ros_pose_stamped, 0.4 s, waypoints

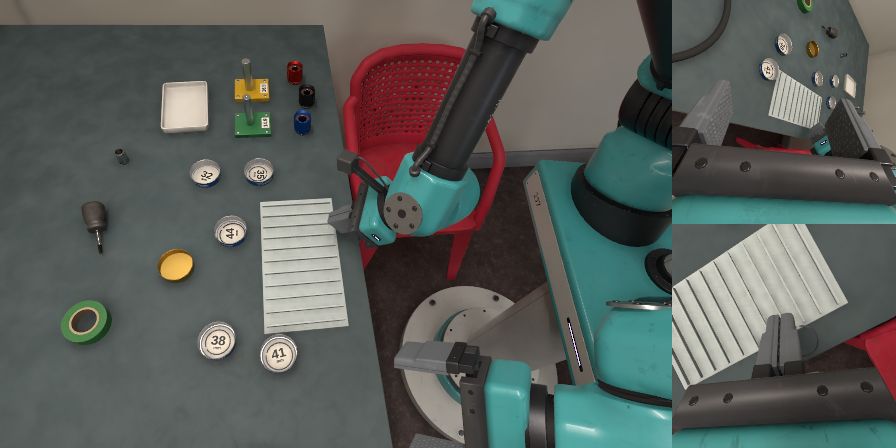R 556 -43 52, 67 -14 -73, -20 -98 0, 0. L 486 249 201, 84 -18 -51, 20 -77 60, 94. Camera 601 294 631, -6 -50 -87, -100 -3 8
right_pose: {position: {x: 0.5555, y: -0.0427, z: 0.0520}, orientation: {x: 0.925, y: -0.096, z: 0.366, w: 0.038}}
right_gripper: {position: 0.0000}
left_pose: {position: {x: 0.4856, y: 0.2487, z: 0.2008}, orientation: {x: 0.836, y: 0.242, z: 0.434, w: 0.233}}
left_gripper: {position: 0.0940}

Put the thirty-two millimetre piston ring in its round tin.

right_pose: {position: {x: 0.6911, y: -0.1006, z: 0.0531}, orientation: {x: 0.916, y: -0.157, z: 0.370, w: -0.015}}
